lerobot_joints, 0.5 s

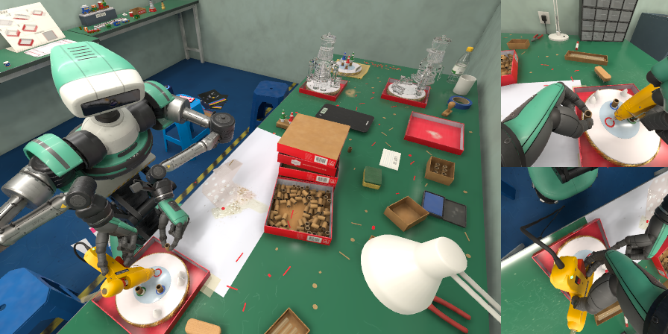R joints 92 76 -52 130 87 -103 -62, 450 -314 158, 43 -60 -68, -13 70 -70, 54, tips 16 13 124, 24 91 125, 6 74 123, -10 42 57, -22 41 51. L joints 98 15 -87 114 32 -74 126, 485 -181 87, 10 -64 -76, -99 -15 0, 3, tips 16 -34 124, 16 -60 125, 7 -45 62, -10 -43 56, -22 -42 51. Torso joints 118. Base. Camera 923 -392 809, -38 61 -70, 86 52 -2
{"right_j1.pos": 92.2, "right_j2.pos": 75.8, "right_j3.pos": -52.3, "right_j4.pos": 129.6, "right_j5.pos": 87.2, "right_j6.pos": -102.7, "right_j7.pos": -62.3, "right_grip.pos": 57, "right_thumb_x.pos": 15.9, "right_thumb_y.pos": 13.0, "right_thumb_z.pos": 124.2, "right_index_x.pos": 23.9, "right_index_y.pos": 90.6, "right_index_z.pos": 125.2, "right_middle_x.pos": 6.2, "right_middle_y.pos": 74.3, "right_middle_z.pos": 122.9, "right_ring_x.pos": -9.7, "right_ring_y.pos": 42.5, "right_ring_z.pos": 56.6, "right_little_x.pos": -22.0, "right_little_y.pos": 41.5, "right_little_z.pos": 51.1, "left_j1.pos": 97.5, "left_j2.pos": 15.0, "left_j3.pos": -87.5, "left_j4.pos": 114.2, "left_j5.pos": 31.8, "left_j6.pos": -74.2, "left_j7.pos": 126.5, "left_grip.pos": 3, "left_thumb_x.pos": 15.7, "left_thumb_y.pos": -34.4, "left_thumb_z.pos": 124.2, "left_index_x.pos": 15.6, "left_index_y.pos": -59.7, "left_index_z.pos": 125.3, "left_middle_x.pos": 6.8, "left_middle_y.pos": -44.8, "left_middle_z.pos": 62.3, "left_ring_x.pos": -10.5, "left_ring_y.pos": -42.5, "left_ring_z.pos": 55.8, "left_little_x.pos": -22.1, "left_little_y.pos": -42.1, "left_little_z.pos": 50.8, "t1.pos": 118.2, "forward.pos": 0.0, "left.pos": 0.0, "turn_left.pos": 0.0}

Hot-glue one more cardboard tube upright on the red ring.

{"right_j1.pos": 92.3, "right_j2.pos": 75.8, "right_j3.pos": -52.3, "right_j4.pos": 129.6, "right_j5.pos": 87.2, "right_j6.pos": -102.9, "right_j7.pos": -62.2, "right_grip.pos": 35, "right_thumb_x.pos": 20.6, "right_thumb_y.pos": 56.7, "right_thumb_z.pos": 109.9, "right_index_x.pos": 21.4, "right_index_y.pos": 52.2, "right_index_z.pos": 118.1, "right_middle_x.pos": 6.2, "right_middle_y.pos": 61.1, "right_middle_z.pos": 119.7, "right_ring_x.pos": -10.4, "right_ring_y.pos": 43.1, "right_ring_z.pos": 55.6, "right_little_x.pos": -21.7, "right_little_y.pos": 41.5, "right_little_z.pos": 51.4, "left_j1.pos": 97.5, "left_j2.pos": 15.0, "left_j3.pos": -87.5, "left_j4.pos": 114.3, "left_j5.pos": 31.8, "left_j6.pos": -74.2, "left_j7.pos": 126.5, "left_grip.pos": 0, "left_thumb_x.pos": 17.7, "left_thumb_y.pos": -48.5, "left_thumb_z.pos": 119.9, "left_index_x.pos": 17.8, "left_index_y.pos": -45.6, "left_index_z.pos": 120.5, "left_middle_x.pos": 6.8, "left_middle_y.pos": -44.8, "left_middle_z.pos": 62.2, "left_ring_x.pos": -10.7, "left_ring_y.pos": -42.8, "left_ring_z.pos": 55.5, "left_little_x.pos": -21.7, "left_little_y.pos": -42.1, "left_little_z.pos": 50.8, "t1.pos": 118.2, "forward.pos": 0.0, "left.pos": 0.0, "turn_left.pos": 0.0}
